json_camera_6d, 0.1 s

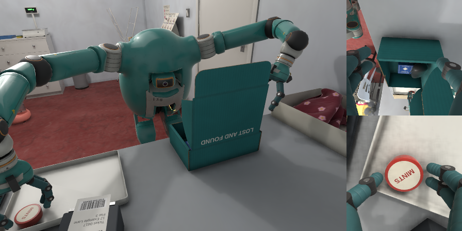R -361 236 513, 3 89 46, 65 -37 67, 63, tips 0 -40 145, 12 40 147, -12 40 146. L 331 -55 785, -42 87 25, 35 42 -84, 96, tips 0 58 146, 12 -56 147, -12 -56 147. Base. Camera 1238, -4 -89 -46
{"right": {"position": [-0.361, 0.236, 0.513], "rotation": [-0.761, -0.280, 0.585, 0.648, -0.372, 0.665], "gripper": 0.063, "thumb": [0.000, -0.040, 0.145], "index": [0.012, 0.040, 0.147], "middle": [-0.012, 0.040, 0.146]}, "left": {"position": [0.331, -0.055, 0.785], "rotation": [0.836, 0.266, 0.481, 0.350, 0.416, -0.839], "gripper": 0.096, "thumb": [0.000, 0.058, 0.146], "index": [0.012, -0.056, 0.147], "middle": [-0.012, -0.056, 0.147]}, "base": [0.000, 0.000, 0.000]}

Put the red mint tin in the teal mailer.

{"right": {"position": [-0.361, 0.241, 0.515], "rotation": [-0.761, -0.279, 0.585, 0.648, -0.370, 0.666], "gripper": 0.053, "thumb": [0.000, -0.036, 0.145], "index": [0.012, 0.036, 0.147], "middle": [-0.012, 0.036, 0.147]}, "left": {"position": [0.331, -0.055, 0.785], "rotation": [0.836, 0.266, 0.481, 0.351, 0.416, -0.839], "gripper": 0.096, "thumb": [0.000, 0.057, 0.146], "index": [0.012, -0.056, 0.147], "middle": [-0.012, -0.056, 0.147]}, "base": [0.000, 0.000, 0.000]}
